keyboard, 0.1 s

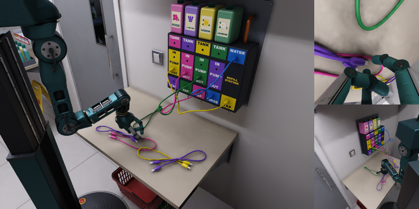R -116 785 870, 52 85 -9, 82 -53 -20, 31, tips 0 30 106, 18 11 153, -19 11 152. Base. Camera 1713, -1 56 83, 100 2 0

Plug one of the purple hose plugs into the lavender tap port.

> a1 f1 k2 e1
